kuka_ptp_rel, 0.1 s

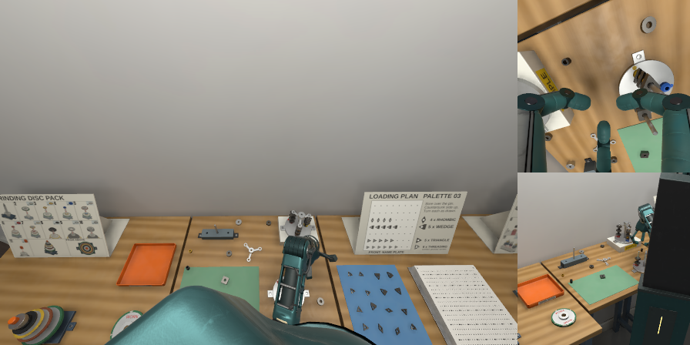R joints -35 -2 112 -22 -77 -146, 379 161 950, -1 0 -100, -100 0 1, 38, tips 0 -28 136, 23 13 136, -23 13 136. Torso joints 833. Base. Head 50 46. Camera 83 62 1729, 45 53 -72, 76 -65 0

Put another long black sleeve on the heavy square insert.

PTP_REL {A1 1.94, A2 2.39, A3 -5.64, A4 0.65, A5 3.72, A6 -0.01}
GRIP(37.3)
